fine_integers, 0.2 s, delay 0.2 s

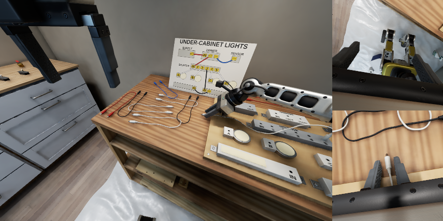R 559 -132 22, 14 56 -82, 97 -25 0, 26. L 285 188 314, 0 0 -100, 0 -100 0, 110. Base. Head 8 41. Camera 123 12 398, 75 11 -66, 15 -99 0
55896,-13232,2239,-21214,-16452,-6700,2632,28514,18767,31387,31408,28,24,11000,0,0,0,1482,7171

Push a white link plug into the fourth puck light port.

55859,-13290,2488,-21221,-16455,-6706,32,28511,18769,31387,31408,29,23,11000,-12,-1,-2,1482,7171
